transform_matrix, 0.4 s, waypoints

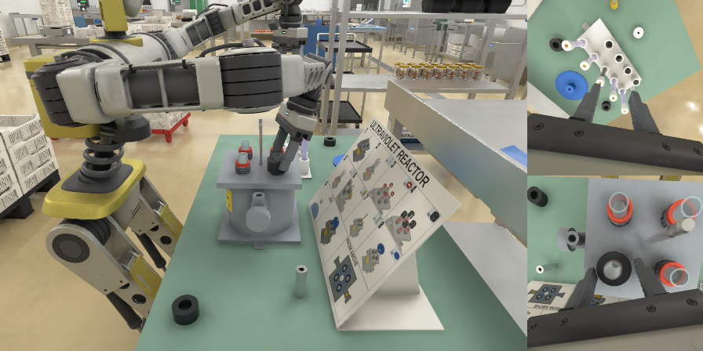R 389 -42 197, -33 -11 -94, -31 95 0, 57. L 420 380 331, 0 0 -100, -64 77 0, 44. Base. Camera 370 -763 523, -2 89 -45, 100 3 1
right matrix: -0.893 -0.306 -0.329 0.389 -0.287 0.952 -0.107 -0.042 0.346 -0.001 -0.938 0.197; gripper: 0.057
left matrix: -0.765 -0.644 0.002 0.420 -0.644 0.765 -0.003 0.380 0.001 -0.003 -1.000 0.331; gripper: 0.044
base: 0.000 0.000 0.000

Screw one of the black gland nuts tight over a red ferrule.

right matrix: -0.918 0.215 -0.334 0.388 0.203 0.977 0.072 -0.045 0.342 -0.002 -0.940 0.197; gripper: 0.022
left matrix: -0.765 -0.644 0.001 0.420 -0.644 0.765 -0.004 0.380 0.001 -0.004 -1.000 0.331
